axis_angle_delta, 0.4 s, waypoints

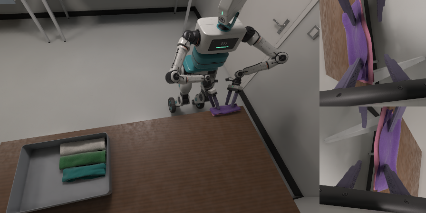R 437 -20 791, 68 35 -65, 69 0 73, 65. L 436 104 790, 68 -34 -65, -69 0 -72, 66. Base. Camera 990 -678 1888, -49 15 -86, 19 98 6

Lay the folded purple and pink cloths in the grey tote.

right position: 0.9 0.0 -1.1; rotation: 0.04 -1.00 0.08 23.5
left position: 0.9 0.0 -1.1; rotation: -0.05 -1.00 -0.08 23.6
base: 0.0 0.0 0.0
